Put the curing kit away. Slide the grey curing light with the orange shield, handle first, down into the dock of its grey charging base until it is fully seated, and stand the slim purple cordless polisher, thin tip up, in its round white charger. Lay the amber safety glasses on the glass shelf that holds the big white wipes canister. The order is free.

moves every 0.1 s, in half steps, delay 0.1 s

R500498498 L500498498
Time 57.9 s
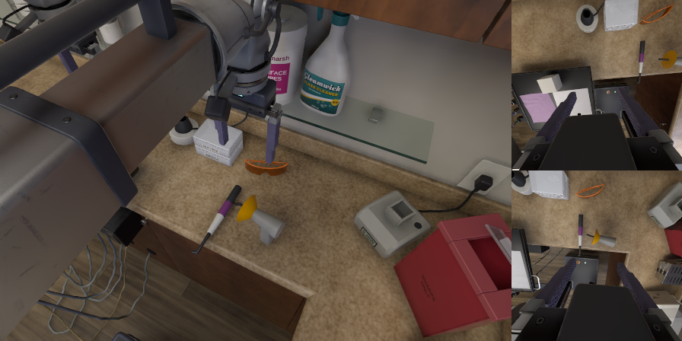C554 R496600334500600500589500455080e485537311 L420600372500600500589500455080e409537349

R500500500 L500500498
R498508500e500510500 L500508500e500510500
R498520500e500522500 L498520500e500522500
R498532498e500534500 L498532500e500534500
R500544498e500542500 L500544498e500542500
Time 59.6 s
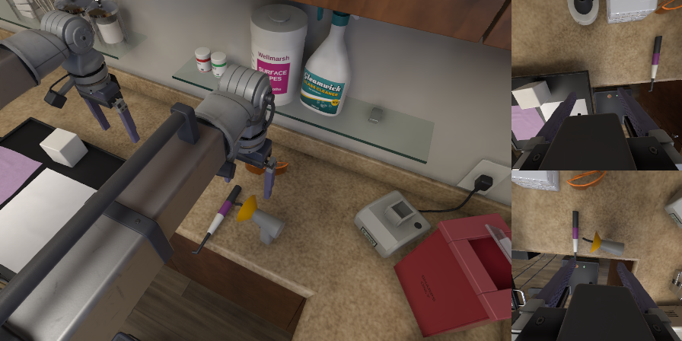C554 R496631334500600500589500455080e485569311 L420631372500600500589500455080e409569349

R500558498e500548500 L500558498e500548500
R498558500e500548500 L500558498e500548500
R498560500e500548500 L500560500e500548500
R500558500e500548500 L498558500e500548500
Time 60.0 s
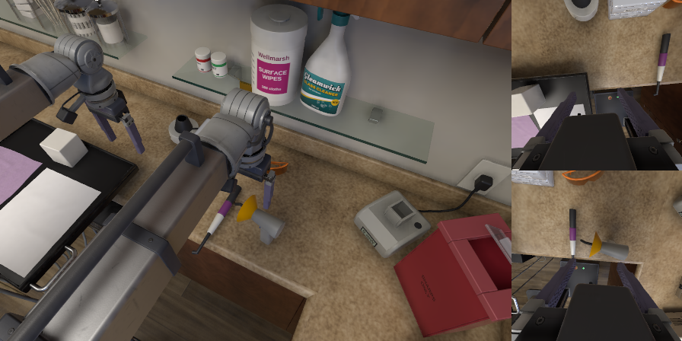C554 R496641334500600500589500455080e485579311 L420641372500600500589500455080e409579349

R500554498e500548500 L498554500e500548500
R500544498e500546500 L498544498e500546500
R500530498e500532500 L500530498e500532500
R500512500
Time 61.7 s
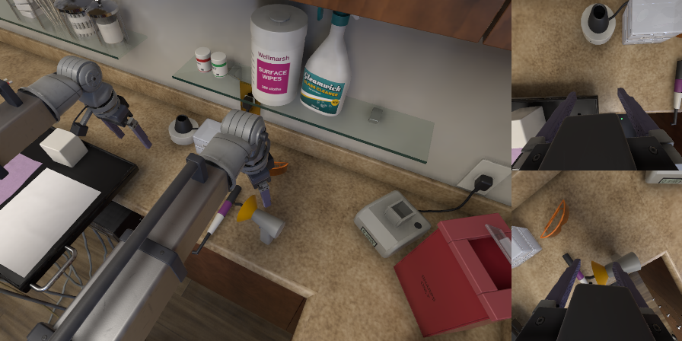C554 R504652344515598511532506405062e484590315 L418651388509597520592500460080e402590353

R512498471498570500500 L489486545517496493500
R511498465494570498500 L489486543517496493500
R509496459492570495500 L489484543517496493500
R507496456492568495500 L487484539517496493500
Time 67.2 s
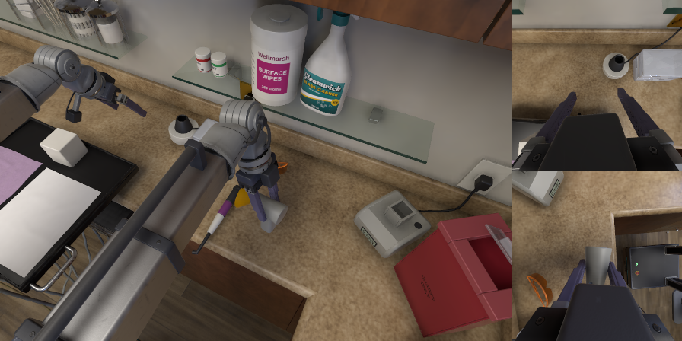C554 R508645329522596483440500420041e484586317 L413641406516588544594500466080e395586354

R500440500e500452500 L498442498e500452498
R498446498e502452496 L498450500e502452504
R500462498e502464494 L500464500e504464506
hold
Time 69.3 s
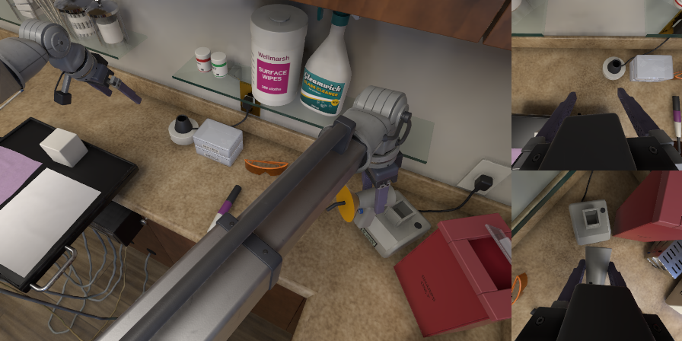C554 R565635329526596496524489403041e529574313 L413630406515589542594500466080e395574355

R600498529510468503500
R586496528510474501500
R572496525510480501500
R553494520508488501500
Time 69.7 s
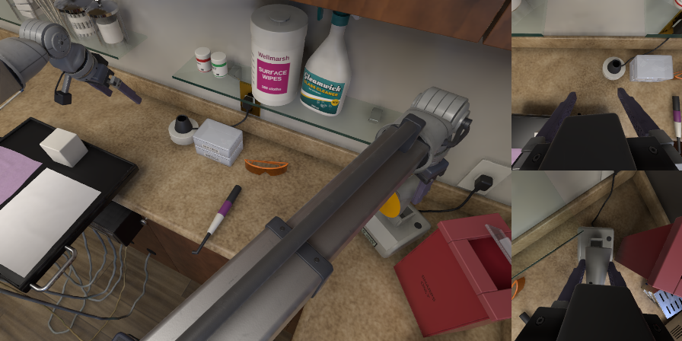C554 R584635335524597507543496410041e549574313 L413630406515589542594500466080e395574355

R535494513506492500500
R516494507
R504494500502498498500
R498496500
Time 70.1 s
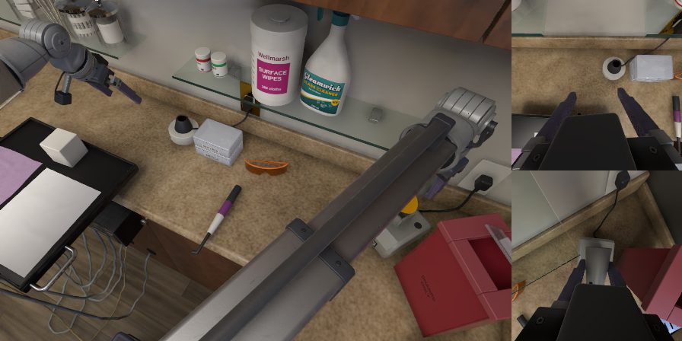C554 R591635337524596512548499412041e557574313 L413630406515589542594500466080e395574355

hold
hold
R498502498 L498502500
R498514498e502518500 L498516500e500518498
R498532498e502534500 L498532498e500534500
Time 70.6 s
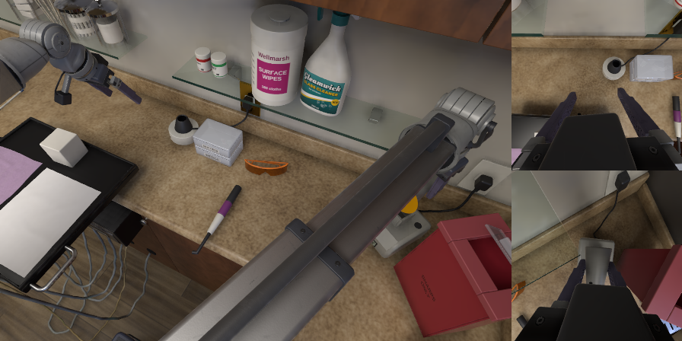C554 R591635337524596512548499412041e557575313 L413631406515589542594500466080e395575356

R498546500e504544502 L498546498e502544500
R498550500e504548502 L498550498e502548500
R498544500e500548500 L498544500e500548498
R498528498500500500500e500532498 L498528500e500532498
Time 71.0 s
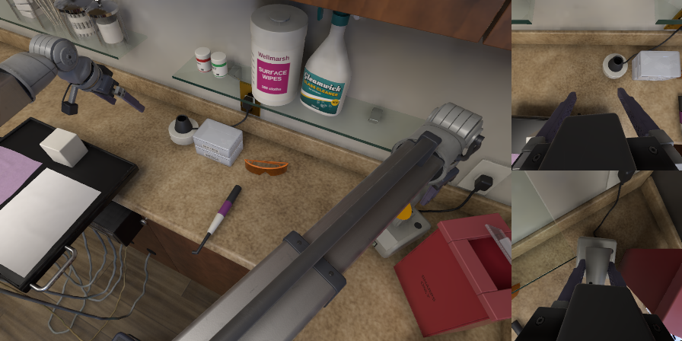C554 R591643337524596512548499412041e557583313 L413639406515589542594500466080e395583356

Re502514500 Le500514498
hold
L500498498
hold
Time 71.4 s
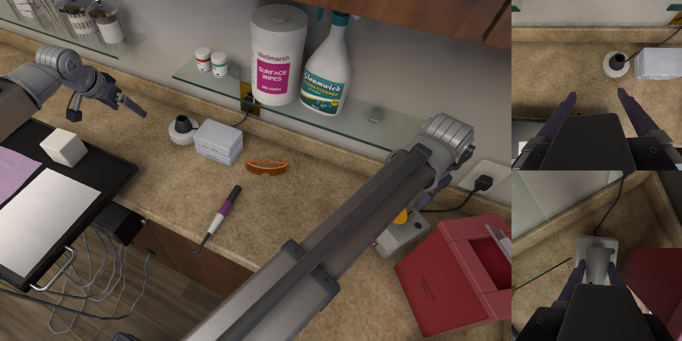C554 R591647337524596512548499412041e557586313 L413643406515589542594500466080e395586356

hold
R500498500500500500513
hold
hold
hold
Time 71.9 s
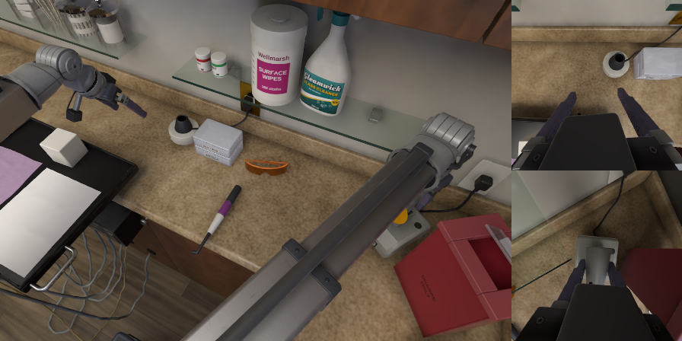C554 R591647337523597512548499412041e557586313 L413643406515589542594500466080e395586355

hold
hold
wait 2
R498492500507498490500 L519498489500502500466
R500482500512498479500 L540500479
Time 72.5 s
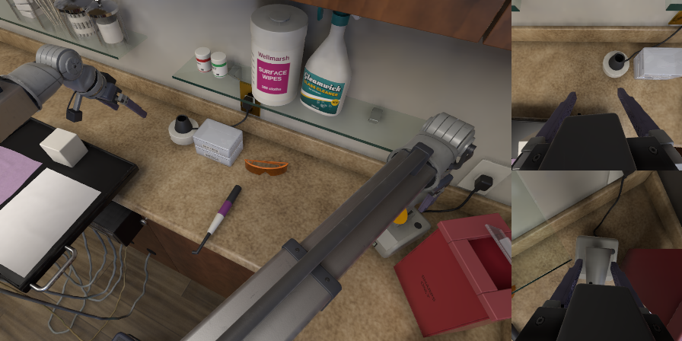C554 R591647337524596512548499412054e557586313 L413643406515589542594500466080e395586355

R498468498518496467500 L565500465498504500500
R496456498521494459500 L582502452496504500500
R488446497523492458500 L594502443496504502500
R482442499521490459500 L597502437496504502500
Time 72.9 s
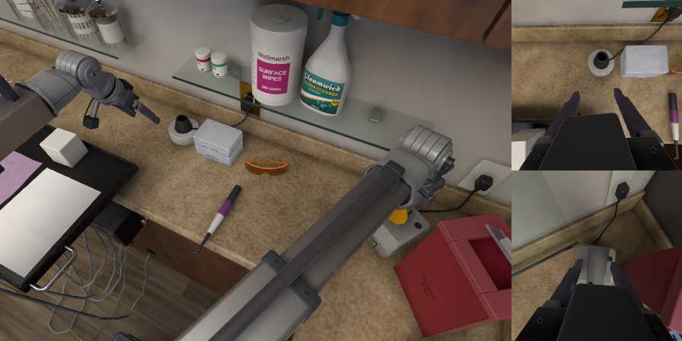C554 R590641337544586525551499414054e546587306 L427643398516590540593500464062e404587351

R472442496519490463500 L597502433496506500500
R462446495518488469500 L595502429494506500500
R450452492516490475500 L592502426494506502500
R440460492513490481500 L590502424
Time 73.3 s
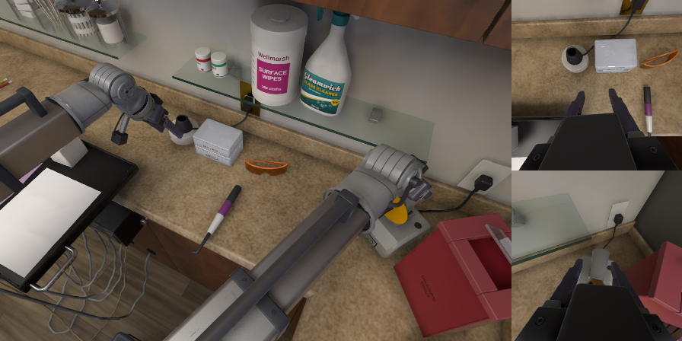C554 R584631337560570539557497418054e530587296 L447644385517591537592499461046e420587342

R431472489511492489500 L586502422496504502500
R425482487510492497500 L582502418496506502500
R413494486508494503500 L578500415
R405502483507494509500 L576500415498504500500
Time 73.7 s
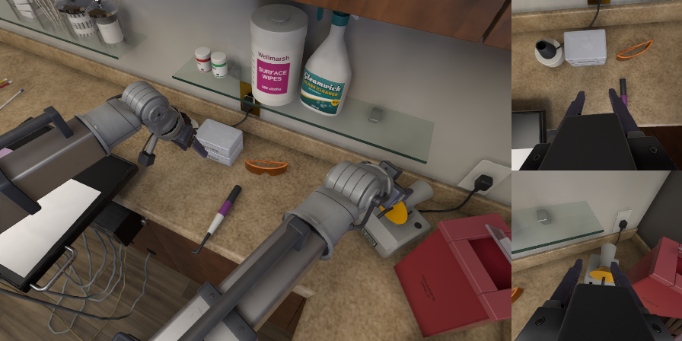C554 R571626334562563547561500421054e516587288 L464645369516593534591500458046e435587331

R409510483505496512500 L563500426498504502500
R419512484505496516500 L551500437498504502500
R437512489503496514500 L536500452
R455510491501498510500 L522500468
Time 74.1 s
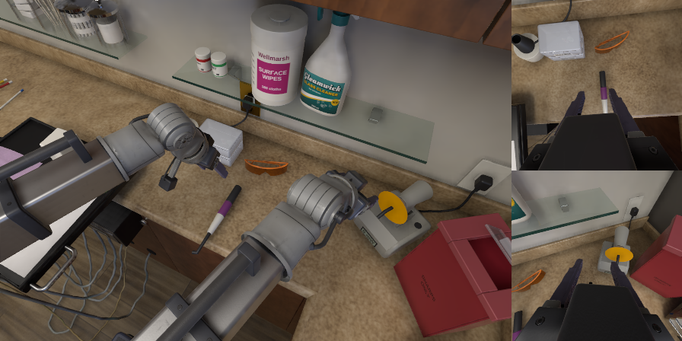C554 R553628331555566551563508423054e503587281 L477645355516593533590501456046e447587319

R474506496500500506500 L511498483
hold
hold
hold
hold
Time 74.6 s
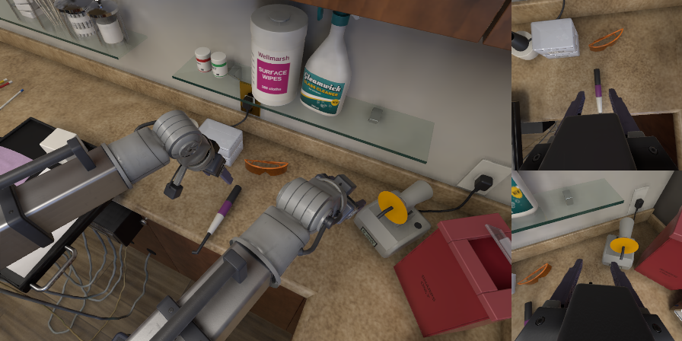C554 R549629330552568551563510423054e500587280 L479645351516593533590500456046e449587315

hold
hold
R498498500 L498498500
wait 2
R498502500 L498502500
R498512500e500514500 L498514500e498514502
R498528500e500530500 L498530500e500530502
R498544500e502542502 L498546500e502542504
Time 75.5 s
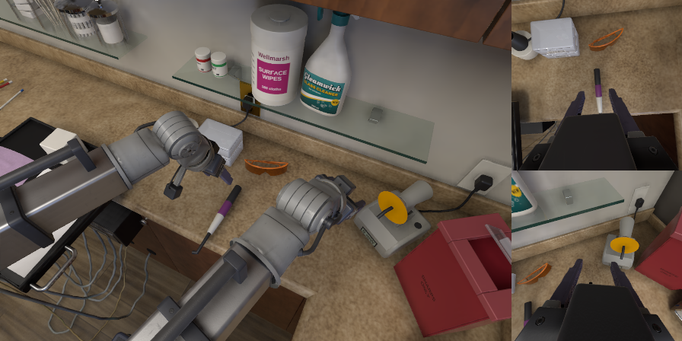C554 R549630330552568552563510423054e499588280 L479646351516593533590500456046e449588315

R498558500e506548504 L498556500e504548506
R500560500e506548504 L498560500e503548508
R500556500e504548502 L500558500e504548506
R498554500e502548502 L500558500e502548504
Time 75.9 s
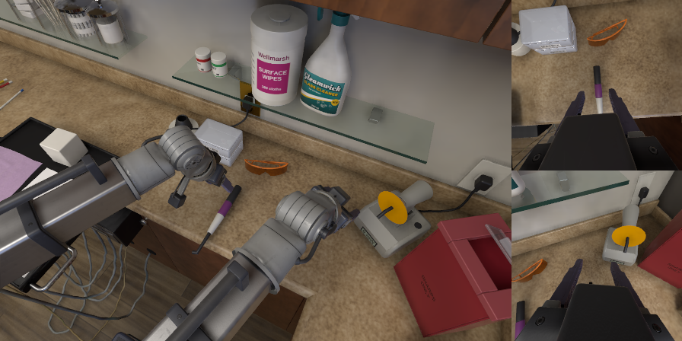C554 R549640330552569551563510423054e500597280 L479656351515594532590500456046e449597316

R498552500e502548500 L498556500e502548502
R498552500e502548500 L498556500e500548502
R498548500e500548498 L498552500e498548498
R498536500e496544496 L500540500e496544494
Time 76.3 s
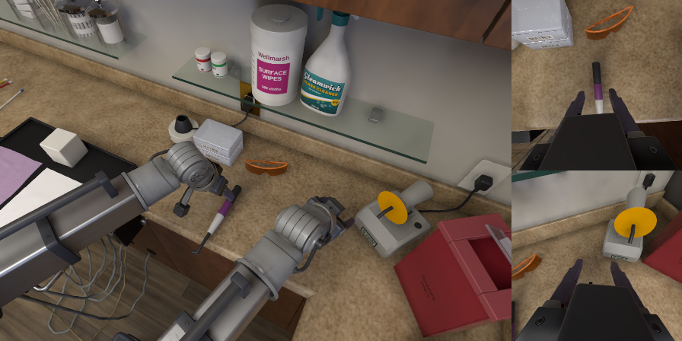C554 R549651330551569551563510423054e500607280 L479666351515594531590500456046e449607316

R498520500e498526496 L500522498e496526496
R500504500
L498496500
hold
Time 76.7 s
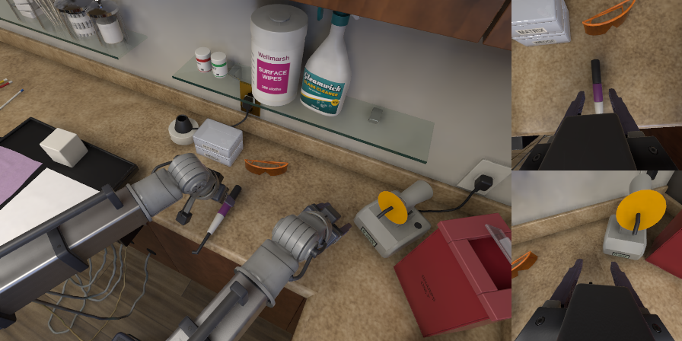C554 R549656331552568552563510423054e499613280 L479671351516593533590500455046e449613315

hold
hold
R498502500 L500502500
R498512500e500514498 L500512500e500514502
R498530500e500530500 L498530500e500530502
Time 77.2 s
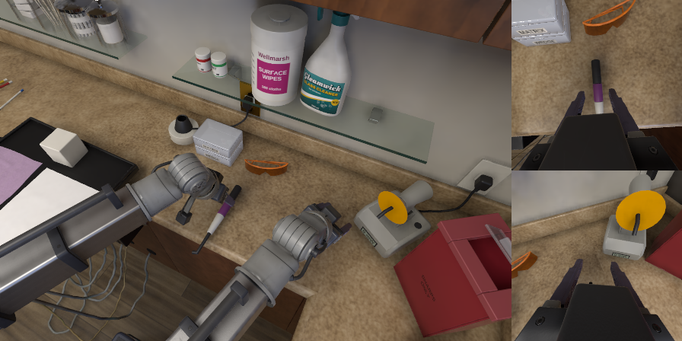C554 R549656331552568552563510423054e499613280 L479672351516593533590500456046e449613315

R498546500e502544500 L498546500e500544502
R498554500e504550502 L498554500e502550504
R498552500e504548502 L500552500e502548504
R500544500e500548498 L500546500e498548498
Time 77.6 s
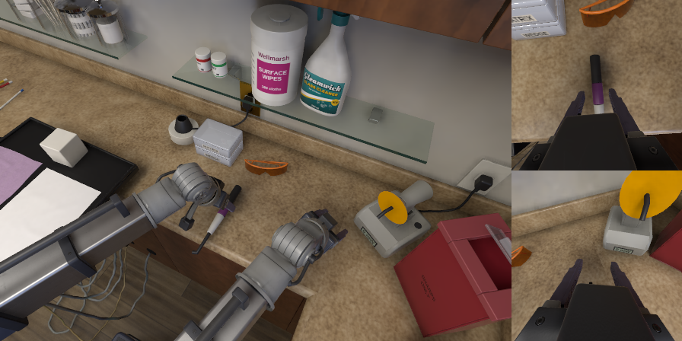C554 R549665331552568551563510423054e500621280 L479681351516593532590500456046e449621316

R500526500e500532498 L498530500e498532498
L498510498
hold
hold
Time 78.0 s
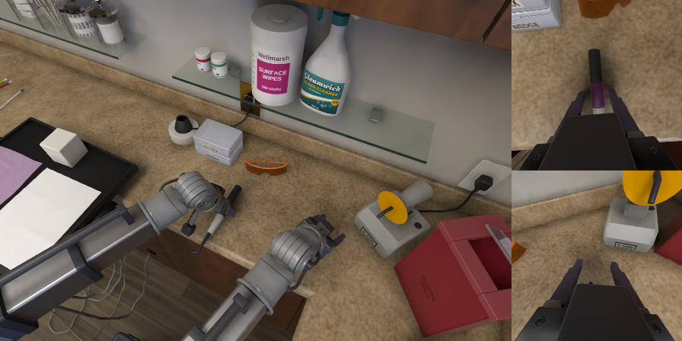C554 R549670331552568552563510423054e499627279 L479686351516593533590500456046e449627315

R498498500
hold
L500498500500502500460
L498498500500502500460
L498498500500500500460
hold
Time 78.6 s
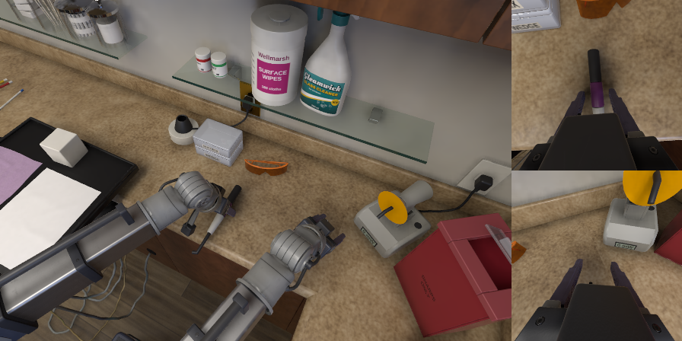C554 R549670331552568552563510423054e499627280 L479686351516593533589500455046e449627315

L500498500500500500460
L500498500500500500465
hold
hold
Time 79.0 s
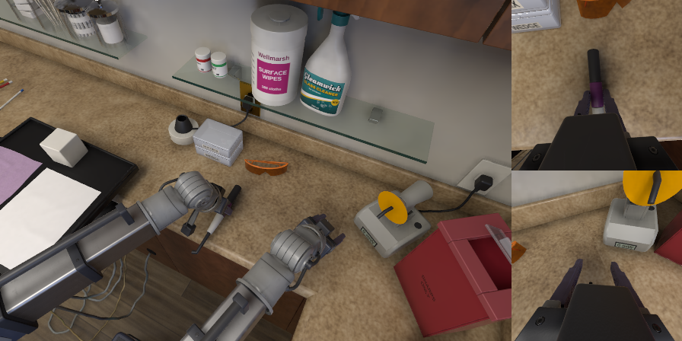C554 R549670331552568552563510423054e499627280 L479686351516593533589500455024e449627315

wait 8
R498494500 L500492500
R498480500e502482500 L500480500e500482502
R498462500e500466498 L498464500e500466500
R500452498e500456498 L498452500e498456500
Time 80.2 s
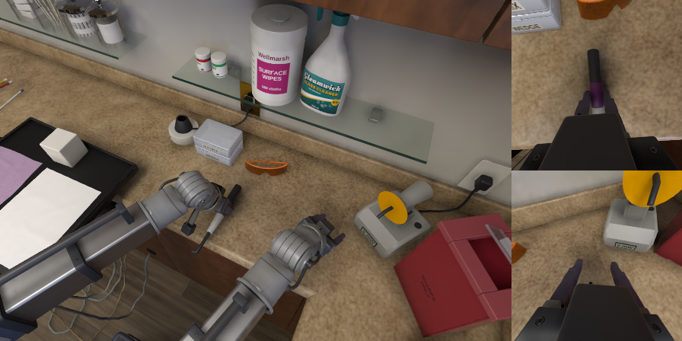C554 R549669331552568551563510423054e499626280 L479685351516593533589500455023e449626315

R500452498e502454500 L498452500e500454500
R498466500e502466500 L500464500e500466500
R498484500
hold
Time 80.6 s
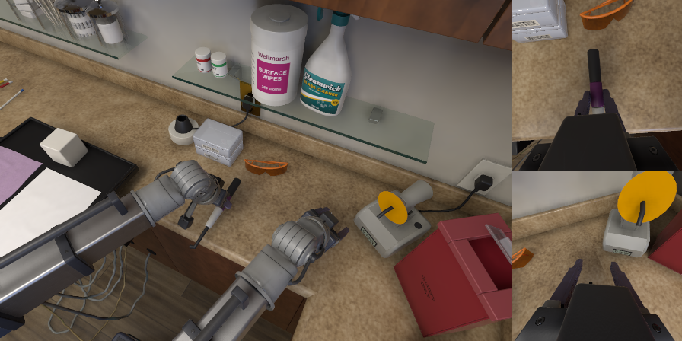C554 R549660330552568551563510423054e499617280 L479676351516593533589500455023e449617315

hold
hold
L488498501493490491500
L478500504485476483500
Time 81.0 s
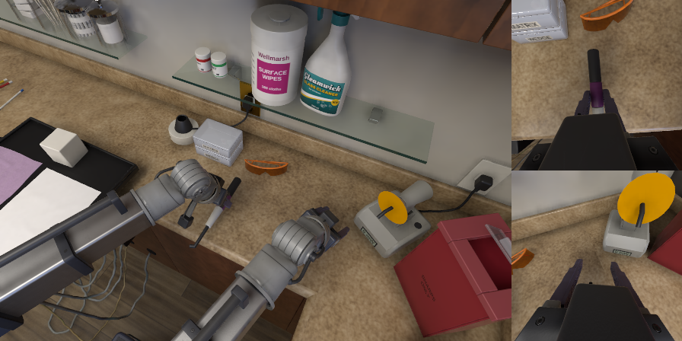C554 R549660330552568551563510423054e499618279 L479676351516593533590500455023e448618316

L467498510478462474500
L463496513474454468500
L459492517469446464500
L459488519467444462500
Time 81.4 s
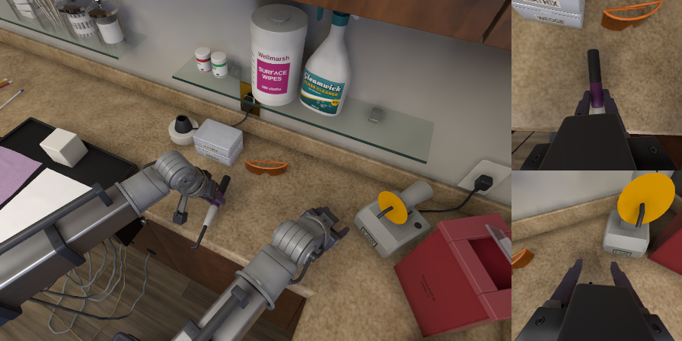C554 R549660330552568551563510423054e499618279 L473676354526593524596477483023e436618322

L462484521465442463500
L464480525465444463500
L466474530465442463500
L466470534465444461500
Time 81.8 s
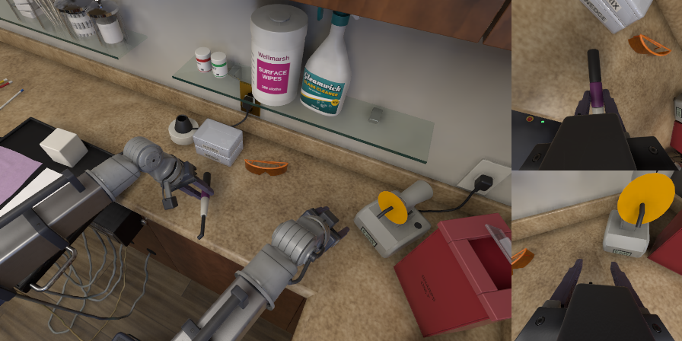C554 R549660330552568552563510423054e499618279 L466674357541590516587456523023e425618328

L467466538463444461500
L467462544463444461500
L464458550463446461500
L462454553461446461500
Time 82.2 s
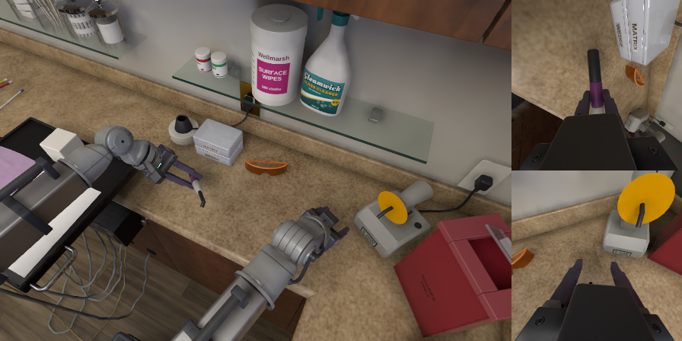C554 R549660330552568552563510423054e499618279 L460668365558580513557448564023e410618335

L461450561461448459500
L459448571461448459500
L456446583461450459500
L453442593459452457500
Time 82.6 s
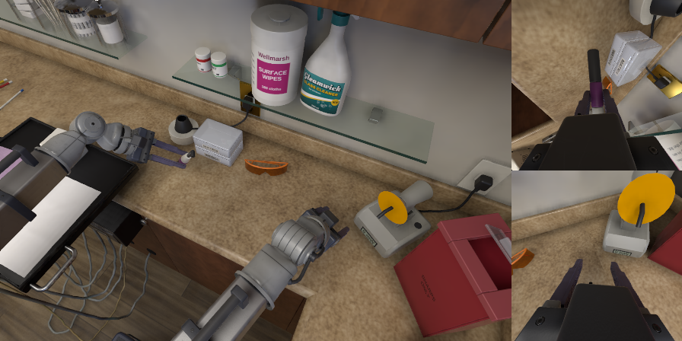C554 R549660330552568552563510423054e499618279 L452659377573566517514460591023e396618343

L454442607461456457500
L459446617467460462500
L471456626474470468500
R500498500 L485464625482478477500
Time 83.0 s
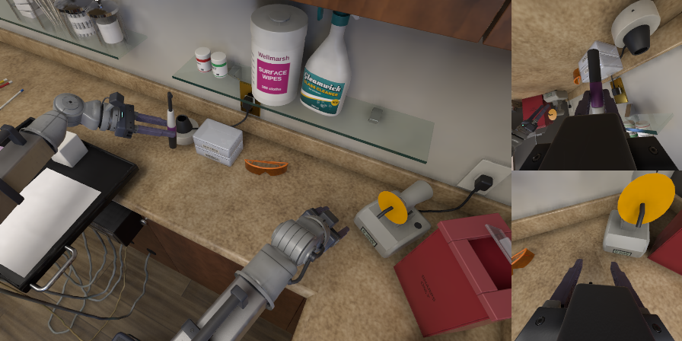C554 R549660330552568551563510423054e499618279 L443649398583549526477487597023e384618357

L500478610491488485500
L510488589496494494500
L514494561
L511496539
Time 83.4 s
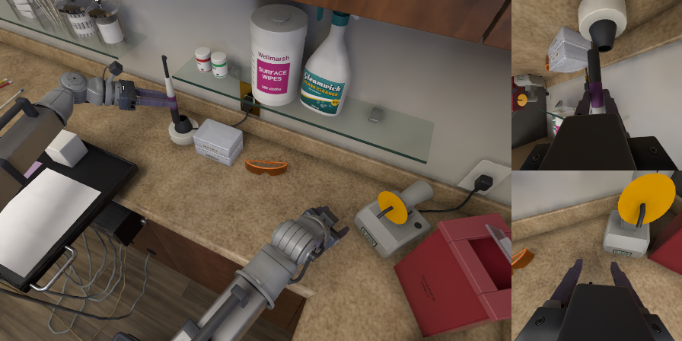C554 R549660331552568551563510423054e499618280 L442644422586542531466500594023e384618380

L507496519
hold
hold
hold
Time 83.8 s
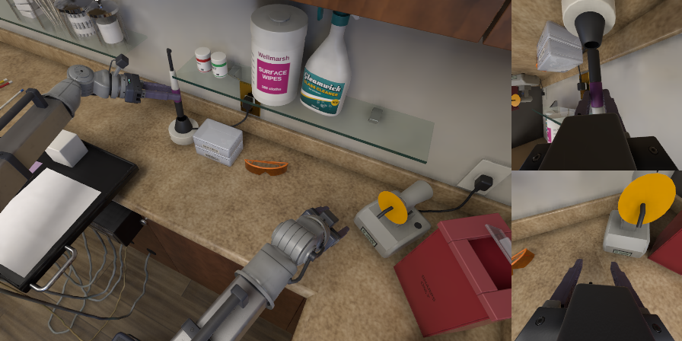C554 R549660331552568551563510423054e499618280 L443644426585542531466499594023e385618382

hold
hold
L500498498
hold
hold
L500496498
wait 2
R498502498 L500502498
R498516498e500518500 L498516498e500518500
R500532500e502534500 L498532500e500534500
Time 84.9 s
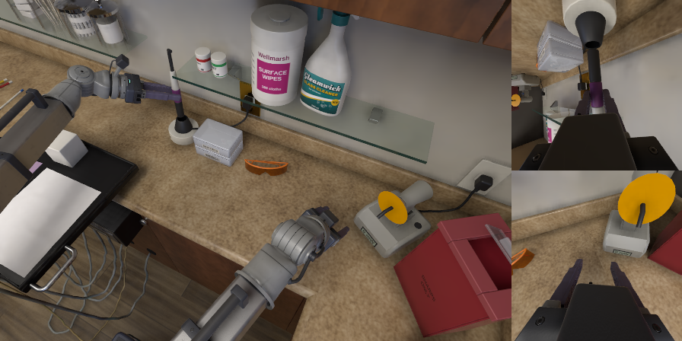C554 R549660331552568551563510423054e499618279 L444644426585542531466499594023e385618382

R500546500e504544502 L498546500e500544500
R500550500e502548502 L500548500e502548500
R500544498e500546500 L500542498e500546498
R500528498e500532498 L500528498e500532498
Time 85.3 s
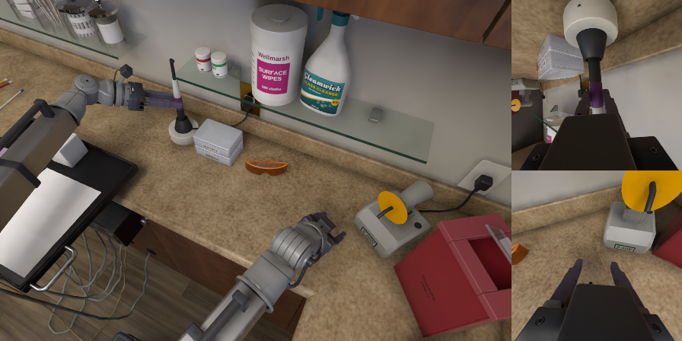C554 R549669331552568551563510423054e499626280 L444652426585542531466499594023e385626382

hold
hold
L498500500500500502500
hold
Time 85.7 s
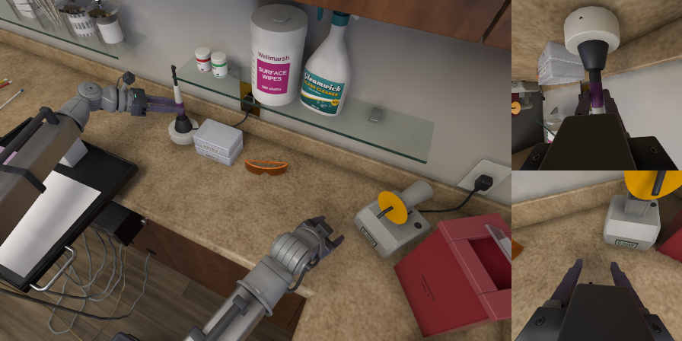C554 R549672330552568552563510423054e499630279 L444656426586542531466499594023e385630382

hold
L500500500500500502523
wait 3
L500498500500500500500
hold
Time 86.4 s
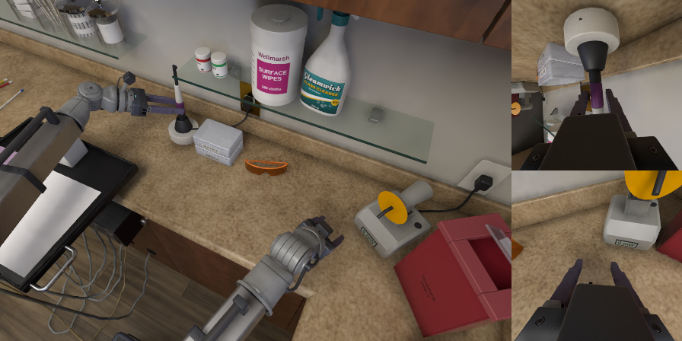C554 R549673331552568552563510423054e499630279 L444656426585542531466499594043e385630382

hold
L498498498
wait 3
R498494500 L500494500
R498482500e500482500 L500482500e500482500
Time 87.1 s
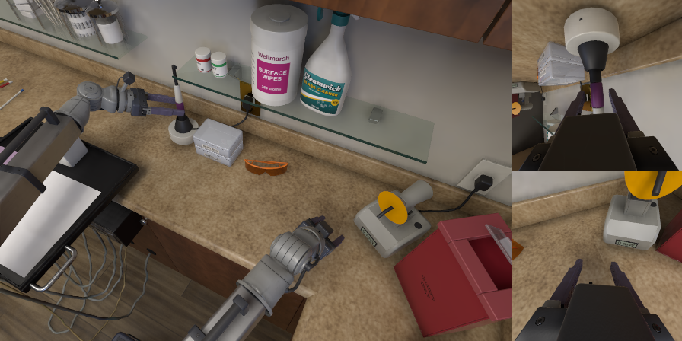C554 R549672330552568552563510423054e499630279 L444656426585542531466499594046e385630382

R500464500e500468500 L500464500e500468500
R500450498e500456498 L500450498e500456500
R500446498e500452498 L500446498e500452500
R500456498e502456500 L498454498e500456500
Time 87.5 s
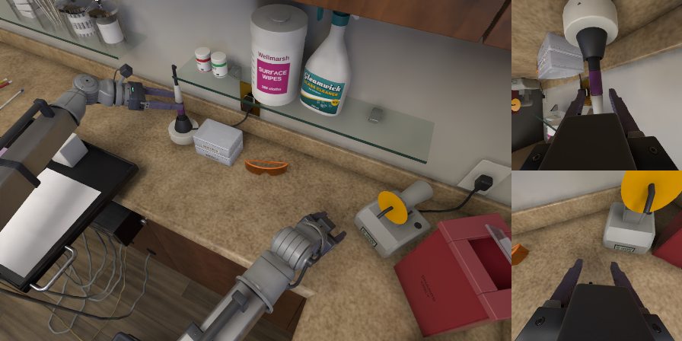C554 R549666330553568552563510423054e499624279 L444649426585542531466499594046e385624382

R500472500e502472500 L498472500e500472500
hold
L500498500
hold
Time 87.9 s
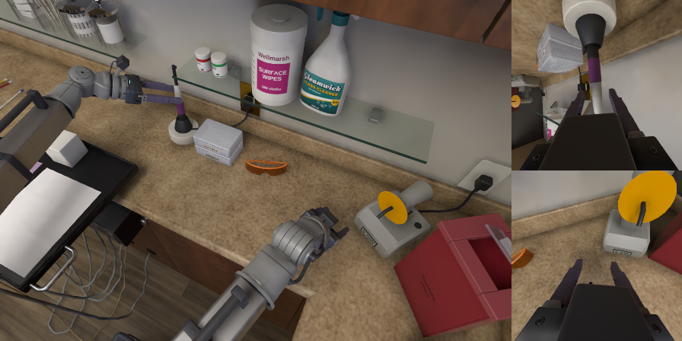C554 R549661331552568551563510423054e500618280 L444645426585542531466499594046e385618382

hold
R495506514496502504494 L492496493502498500500
R490514529493508508500 L487496487502496500500
R487520547489514509500 L479496478502494500500
R482522555487518511500 L478496472502492500500
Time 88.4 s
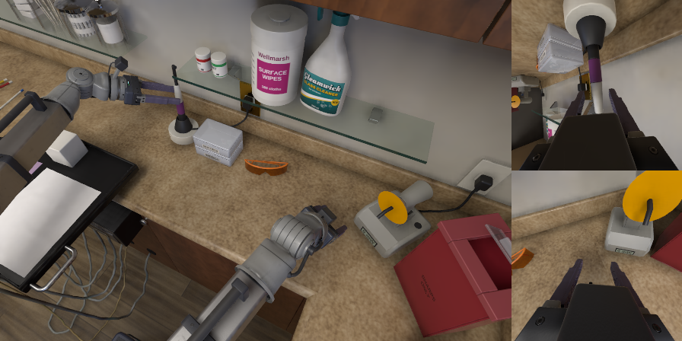C554 R548663333552570549561510421051e499618284 L442645425585542532465498594046e384618380

R479522563487520511500 L476496466504492500500
R475520564487524509500 L479498460
R473514564487526507500 L483498457502498500500
R471510564490526505500 L485498453500498500500
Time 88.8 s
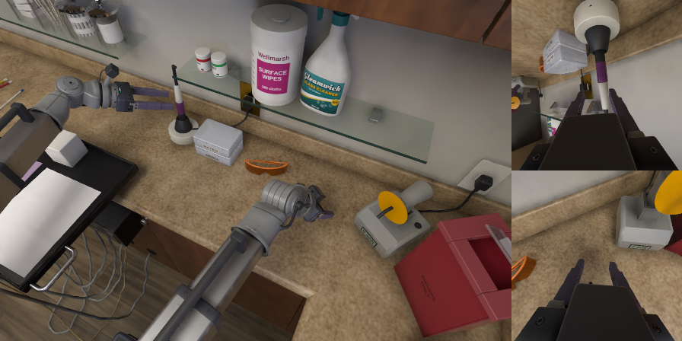C554 R544667345552578535549507413048e497618302 L438644419583541537461496592046e381618371

R467506564492526503500 L489498451
R463504566494528504500 L492498449
R457502565494528502500 L494498447500502500500
R455500563496528500500 L496498446500504500500
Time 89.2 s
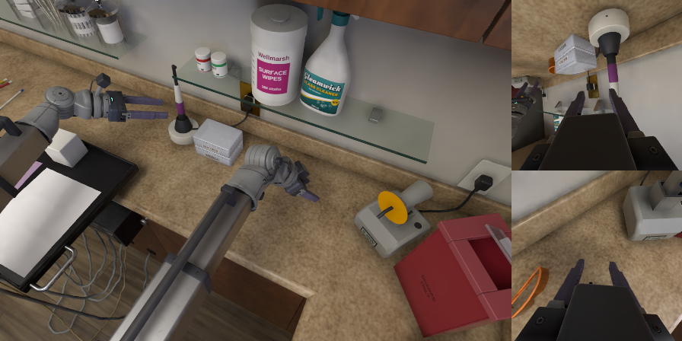C554 R538669359555581520531502405048e492618324 L436644409583541538460496592046e379618361

R447498562496528500500 L498498444498504500500
R443498562498530500500 L498498446498504500500
R437498562500528500500 L498498446498506500500
R431498561500528500500 L498498446498506500500
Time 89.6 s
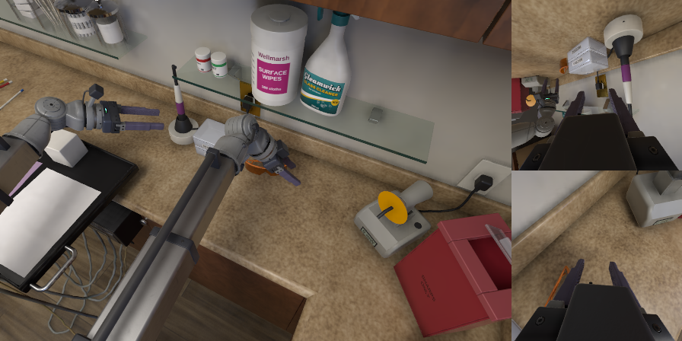C554 R528669371558581506512499401048e482618344 L435645398584541536462497592046e377618352

R434500551500524502500 L499498452498506500500
R443500542502520502500 L499498460
R458500529502514502500 L500498470
R468500520500510502500 L500498478498502500500
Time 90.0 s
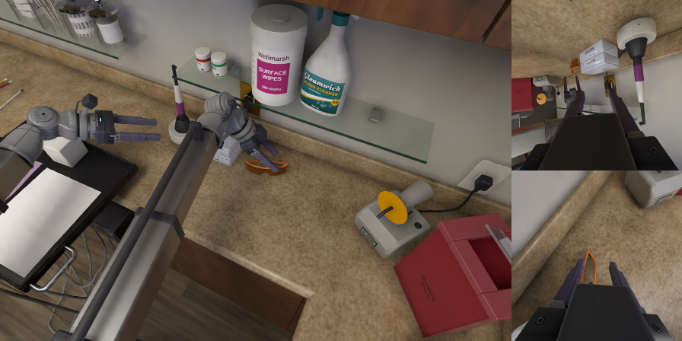C554 R515670382558581497495500400048e472618360 L435645389585542532465498594046e376618344

R483498509 L501498488
hold
R500498498
R500498498
